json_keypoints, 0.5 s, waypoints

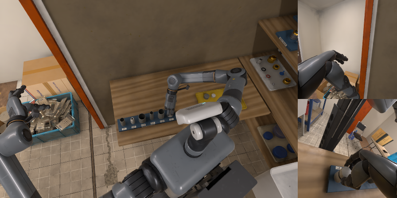R 372 -218 83, 0 0 -100, -63 78 0, 32, tips 16 22 123, 26 71 125, 6 71 124, -14 42 56. L 566 372 571, 51 -53 -67, -86 -37 -36, 96, tips 17 13 122, 29 -106 123, 6 -107 125, -18 -107 121. Camera -19 228 1208, 42 -29 -86, -59 -80 -2
{"right": {"points": [371.8, -218.0, 203.3, 388.1, -237.8, 83.3, 355.7, -197.6, 83.3], "thumb": [16.2, 22.5, 123.4], "index": [25.7, 70.6, 124.6], "middle": [5.6, 70.6, 124.1], "ring": [-13.5, 42.5, 56.1]}, "left": {"points": [504.9, 436.1, 652.1, 516.4, 350.6, 550.5, 615.9, 393.5, 591.8], "thumb": [16.9, 12.6, 122.0], "index": [29.1, -106.0, 123.5], "middle": [5.6, -106.9, 124.6], "ring": [-18.0, -107.0, 121.0]}}

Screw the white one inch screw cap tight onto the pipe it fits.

{"right": {"points": [371.6, -217.1, 203.7, 397.0, -232.1, 83.7, 347.5, -201.0, 83.6], "thumb": [15.9, 18.5, 123.7], "index": [25.8, 74.5, 124.7], "middle": [5.6, 73.6, 124.3], "ring": [-13.4, 42.2, 56.3]}, "left": {"points": [504.9, 436.6, 652.0, 516.4, 351.0, 550.4, 615.9, 394.0, 591.7]}}
